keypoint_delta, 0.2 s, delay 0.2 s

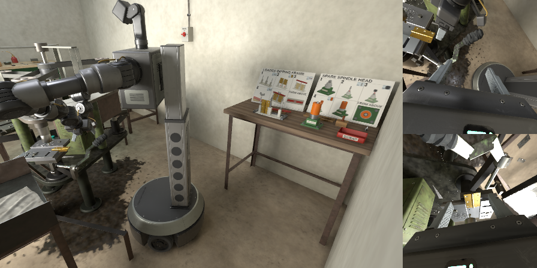R -805 596 1173, -44 89 -10, 23 0 -97, 82. L -653 505 1037, -14 74 66, 98 0 20, 78. Base. Camera 1330, 0 44 90, 100 0 0

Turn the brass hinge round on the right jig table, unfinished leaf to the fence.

R456533477505497514481497510 L500500500499500500499500500 B500500500
